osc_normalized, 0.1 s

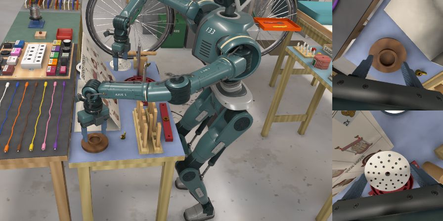R 474 -159 125, 0 -1 -100, -47 -88 1, 104. L 612 284 49, 1 0 -100, -87 -48 -1, 70. Base. Camera 598 1235 872, -22 -78 -59, -98 20 9

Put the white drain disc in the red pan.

[-0.123, 0.076, -0.032, 0.007, 0.012, -0.060, -0.71, 0.000, 0.000, 0.000, 0.000, 0.000, 0.000, -0.27, 0.000, 0.000, 0.000]
